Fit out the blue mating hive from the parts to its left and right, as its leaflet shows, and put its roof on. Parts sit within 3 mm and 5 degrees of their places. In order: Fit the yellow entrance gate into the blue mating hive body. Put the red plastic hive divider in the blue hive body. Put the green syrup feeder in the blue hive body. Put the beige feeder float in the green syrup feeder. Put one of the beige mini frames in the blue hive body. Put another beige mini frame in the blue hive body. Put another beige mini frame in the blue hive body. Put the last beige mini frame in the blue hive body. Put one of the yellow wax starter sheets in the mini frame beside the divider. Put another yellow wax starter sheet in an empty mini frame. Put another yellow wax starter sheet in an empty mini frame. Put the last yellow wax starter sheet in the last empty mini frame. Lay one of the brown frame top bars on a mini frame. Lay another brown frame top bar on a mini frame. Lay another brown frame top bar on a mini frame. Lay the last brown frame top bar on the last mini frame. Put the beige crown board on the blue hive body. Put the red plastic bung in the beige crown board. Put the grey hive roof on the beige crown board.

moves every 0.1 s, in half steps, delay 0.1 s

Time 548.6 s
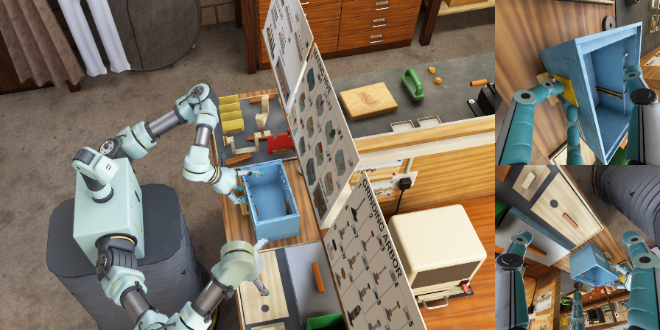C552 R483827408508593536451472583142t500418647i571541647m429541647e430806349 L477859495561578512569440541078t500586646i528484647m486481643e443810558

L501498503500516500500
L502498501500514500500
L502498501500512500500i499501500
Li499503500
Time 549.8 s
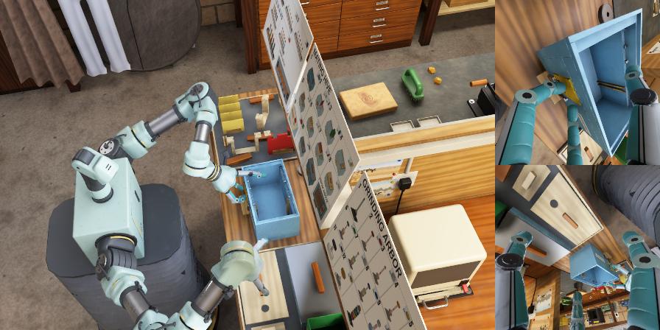C552 R483827408508593536452472583142t500418647i571541647m429541647e430806349 L478859495561579505573441533076t500586646i527488646m486482643e442812562

Li499499500
Li500494501
Li502490502
L500500500i503489502
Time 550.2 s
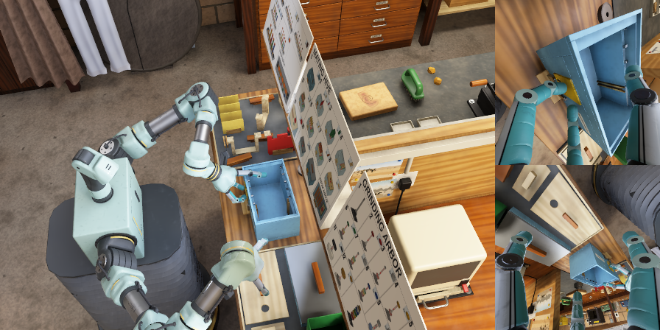C552 R483827408508593536451472583142t500418647i571541647m429541647e430806349 L478859495562579505573440533076t500586646i526487646m486482643e442812562

L498498496i502497501
L499498494i501503500
L498498492
L500498493i499504499
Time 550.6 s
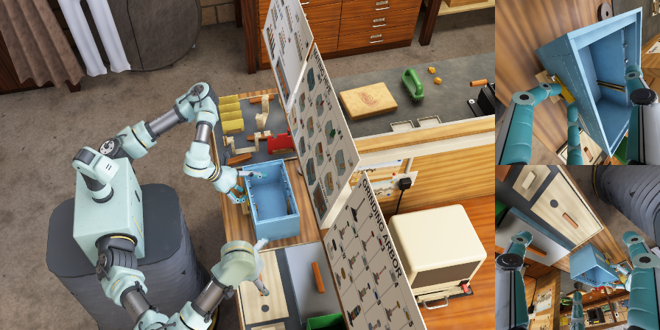C552 R483827408508593536451472583142t500418647i571541647m429541647e430806349 L478859494562579505573440533080t500586646i528480647m486482643e442812561

L500498493
L500498493
L500498493
hold
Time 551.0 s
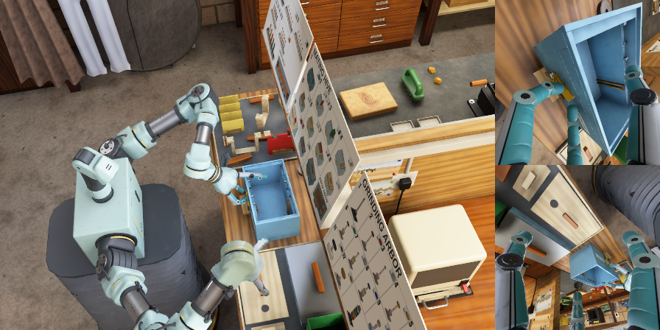C552 R483827408508593536452472583142t500418647i571541647m429541647e430806349 L478860493562579505573440533078t500586646i528484646m486482643e443812560

hold
hold
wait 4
L493498500503500499500
L488500500507502500500
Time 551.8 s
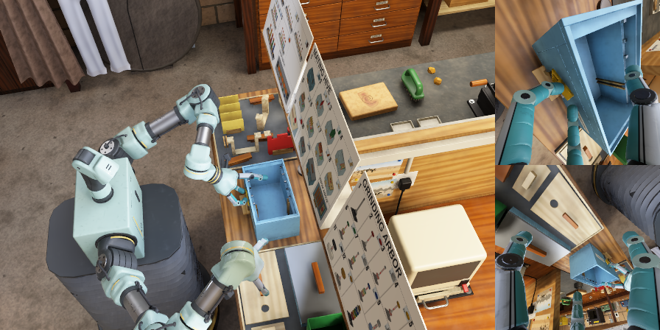C552 R483827408508593536451472583142t500418647i571541647m429541647e430806349 L479860492562579505573440533078t500586646i528484646m486482643e443812559

L487502501513502502500
L492504502518504502500
L493504503519504503500
L495504504521504504500
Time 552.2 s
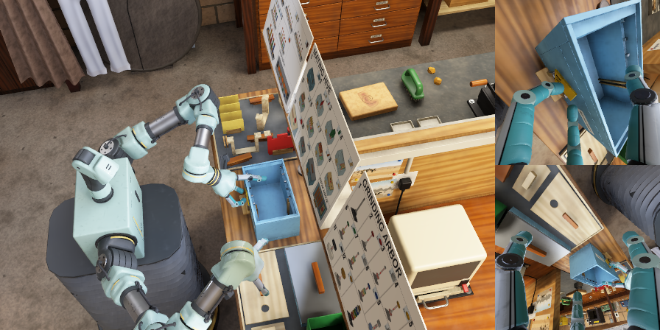C552 R483827408508593536451472583142t500418647i571541647m429541647e430806349 L477860492561578510574439528078t500586646i528484646m486482643e443810557

L495504504521506504500
L497504505521504504500
L498504503521506501500
L498506503521504501500
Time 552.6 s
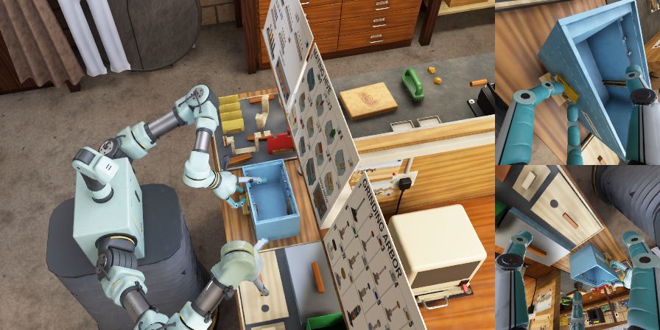C552 R483827408508593536452472583142t500418647i571541647m429541647e430806349 L477861493560578517576438519078t500586646i528484646m486482643e443806553

L498506503521506501500
L495504504521504504500
L495504504521506504500
L495504504521504504500
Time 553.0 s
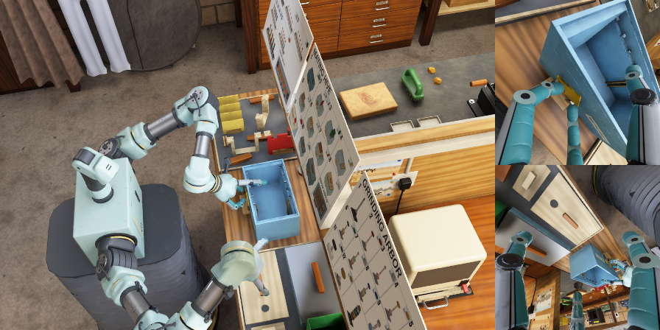C552 R483827408508593536451472583142t500418647i571541647m429541647e430806349 L477862493559577524577437510078t500586646i528484646m486482643e443803549

L498506503522506503500
L498506503521504501500
L498506503519506503500
L495504504515504503500
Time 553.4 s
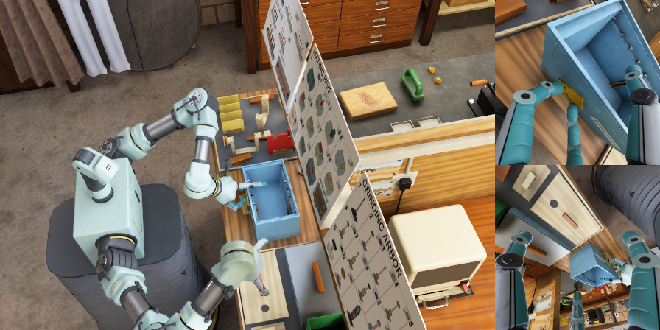C552 R483827408508593536451472583142t500418647i571541647m429541647e430806349 L477864494559575531578438501078t500586646i528484646m486482643e444801544

L496500502511502502500
hold
L498498503503500499500
hold
